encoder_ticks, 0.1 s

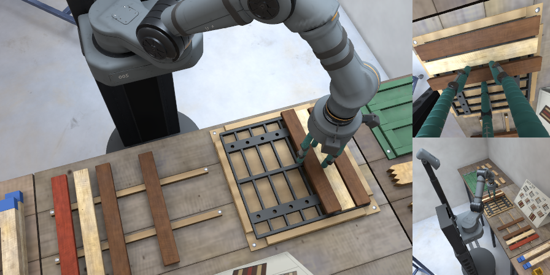R joints -37 -10 41 96 -13 50 94, 458 384 65, 0 -1 -100, 87 50 0, 54. Torso joints 738. Camera 771 11 918, -46 13 -88, 29 96 -1
1623,1940,2518,3143,1894,2616,3121,54,738

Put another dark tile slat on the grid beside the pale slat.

1626,1939,2518,3150,1903,2602,3120,43,738
